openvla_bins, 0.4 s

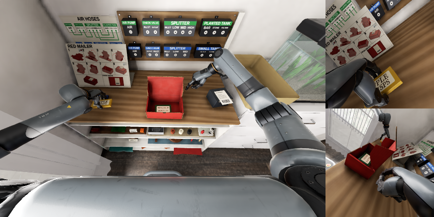R 220 -135 713, 0 58 82, -100 -7 6, 0, tips 35 77 95, 30 110 121, 6 40 65, -13 38 59. L -386 -37 693, 0 58 82, 8 81 -58, 54, tips 16 -12 123, 27 -81 124, 6 -84 124, -16 -81 121. Base. Head 0 55. Camera 1423, 0 -57 -82

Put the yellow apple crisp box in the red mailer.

128 128 128 128 128 128 0 128 128 128 128 128 128 128 128 128 128 128 128 193 136 109 128 131 132 105 128 128 128 128 128 128 128 128 128 128 128 128 128 128 128 128 128
